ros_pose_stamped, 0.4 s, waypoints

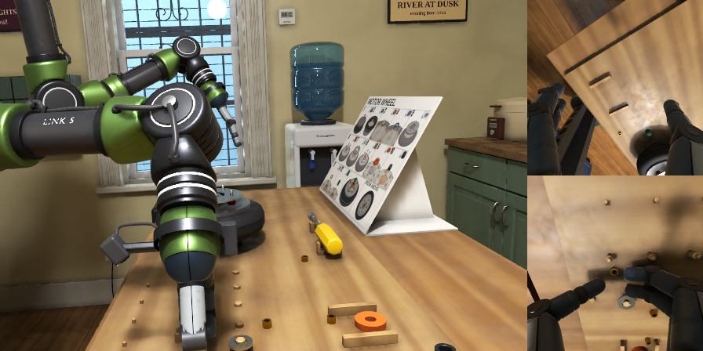R 443 -383 29, 0 0 -100, -6 100 0, 22, tips 0 -20 130, 12 18 130, -12 19 130. L 444 360 169, 0 1 -100, 83 -56 0, 126, tips 0 75 145, 12 -74 147, -12 -74 146. Base. Camera 486 -800 284, 7 98 -18, 100 -8 -4
right_pose: {position: {x: 0.4426, y: -0.3831, z: 0.0286}, orientation: {x: -0.028, y: 1.000, z: 0.001, w: 0.001}}
right_gripper: {position: 0.0217}
right_thumb: {thumb_x: 0.0000, thumb_y: -0.0203, thumb_z: 0.1295}
right_index: {index_x: 0.0115, index_y: 0.0185, index_z: 0.1302}
right_middle: {middle_x: -0.0115, middle_y: 0.0187, middle_z: 0.1303}
left_pose: {position: {x: 0.4445, y: 0.3601, z: 0.1693}, orientation: {x: -0.884, y: -0.468, z: -0.002, w: 0.002}}
left_gripper: {position: 0.1261}
left_thumb: {thumb_x: 0.0000, thumb_y: 0.0753, thumb_z: 0.1451}
left_index: {index_x: 0.0115, index_y: -0.0740, index_z: 0.1466}
left_middle: {middle_x: -0.0115, middle_y: -0.0740, middle_z: 0.1463}
base: {forward: 0.0000, left: 0.0000, turn_left: 0.000}

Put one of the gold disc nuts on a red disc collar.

right_pose: {position: {x: 0.4427, y: -0.3831, z: 0.0169}, orientation: {x: -0.030, y: 1.000, z: 0.001, w: 0.001}}
right_gripper: {position: 0.0221}
right_thumb: {thumb_x: 0.0000, thumb_y: -0.0198, thumb_z: 0.1297}
right_index: {index_x: 0.0115, index_y: 0.0188, index_z: 0.1303}
right_middle: {middle_x: -0.0115, middle_y: 0.0189, middle_z: 0.1304}
left_pose: {position: {x: 0.4446, y: 0.3601, z: 0.1691}, orientation: {x: -0.884, y: -0.468, z: -0.002, w: 0.002}}
left_index: {index_x: 0.0115, index_y: -0.0733, index_z: 0.1467}
left_middle: {middle_x: -0.0115, middle_y: -0.0739, middle_z: 0.1464}
base: {forward: -0.0001, left: 0.0001, turn_left: 0.000}
